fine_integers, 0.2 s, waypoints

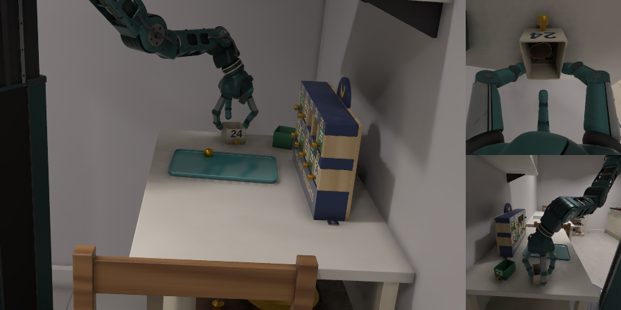R 219 547 48, -14 16 -98, -97 -22 10, 62, tips 0 -40 153, 36 21 152, -32 18 153. Base. Camera 1025 -971 583, -43 83 -35, 87 48 7
21924,54655,4770,-24086,19366,3269,6224,0,-4042,15268,3561,2056,15222,-3181,1836,15253,0,0,0

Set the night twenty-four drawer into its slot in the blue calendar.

21925,54659,4774,-24087,19366,3269,3779,0,-2986,15013,1989,1143,14829,-1986,1140,14846,-5,0,5
